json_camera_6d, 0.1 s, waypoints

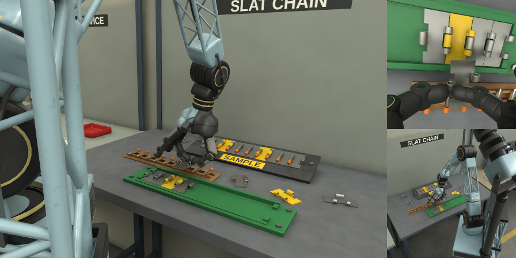R -9 99 895, -19 91 36, -86 -34 39, 4, tips 0 -16 158, 30 100 174, 0 11 161, -30 100 174. Camera 394, 2 -96 -26
{"arm": {"position": [-0.009, 0.099, 0.895], "rotation": [-0.477, 0.234, -0.847, -0.858, -0.335, 0.390], "gripper": 0.004, "thumb": [0.000, -0.016, 0.158], "index": [0.030, 0.100, 0.174], "middle": [0.000, 0.011, 0.161], "ring": [-0.030, 0.100, 0.174]}}

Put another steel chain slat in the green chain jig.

{"arm": {"position": [0.026, 0.129, 0.810], "rotation": [-0.528, 0.215, -0.821, -0.827, -0.349, 0.441], "gripper": 0.000, "thumb": [0.000, 0.000, 0.148], "index": [0.030, 0.100, 0.175], "middle": [0.000, -0.013, 0.143], "ring": [-0.030, 0.100, 0.175]}}
